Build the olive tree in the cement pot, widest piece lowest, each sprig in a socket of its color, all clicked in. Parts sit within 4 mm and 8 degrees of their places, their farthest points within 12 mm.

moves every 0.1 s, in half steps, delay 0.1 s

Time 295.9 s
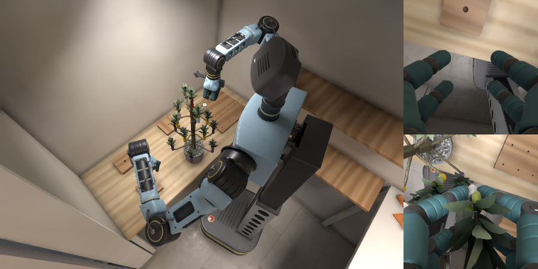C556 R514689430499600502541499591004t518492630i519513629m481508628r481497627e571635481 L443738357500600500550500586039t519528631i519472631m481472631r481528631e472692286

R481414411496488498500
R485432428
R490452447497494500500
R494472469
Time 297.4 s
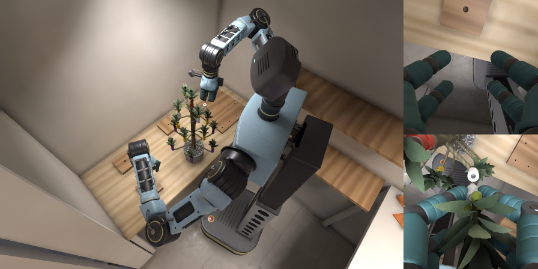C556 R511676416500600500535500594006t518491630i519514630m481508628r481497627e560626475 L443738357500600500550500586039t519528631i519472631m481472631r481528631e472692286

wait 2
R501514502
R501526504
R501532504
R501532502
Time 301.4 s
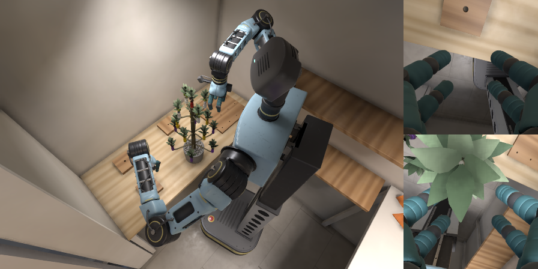C556 R521682415501600500535500594050t518467631i519533631m481532631r481468632e566629478 L443738357500600500550500586039t519528631i519472631m481472631r481528631e472692286

R594430553494500482500
R589432550494500482500
R571444539
R551458526497500490500
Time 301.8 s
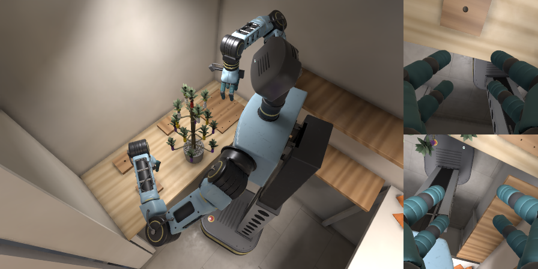C556 R537670424509600496535501594051t518467631i519534631m481533631r481467632e584632481 L443738357500600500550500586039t519528631i519472631m481472631r481528631e472692286

Rr500499500
hold
hold
R504498499
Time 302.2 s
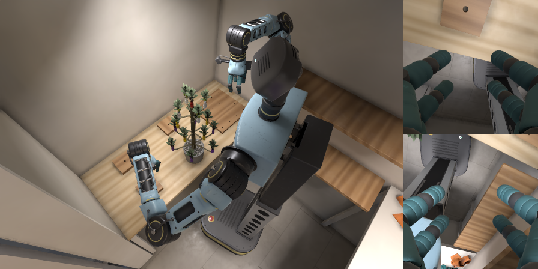C556 R541667427512599495535500594051t518467631i519534631m481533631r481467631e587633481 L443738357500600500550500586039t519528631i519472631m481472631r481528631e472692287

R504498499
hold
hold
hold
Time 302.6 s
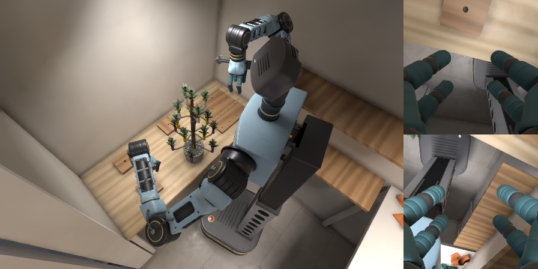C556 R541666427513599495535500594051t518467631i519534631m481533631r481467631e587633481 L443738357500600500550500586039t519528631i519472631m481472631r481528631e472692286

hold
hold
hold
hold
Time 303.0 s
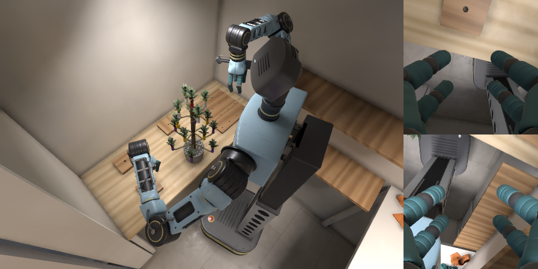C556 R541666427513599495535500594051t518467631i519534631m481533631r481467631e587633481 L443738357500600500550500586039t519528631i519472631m481472631r481528631e472692286

done
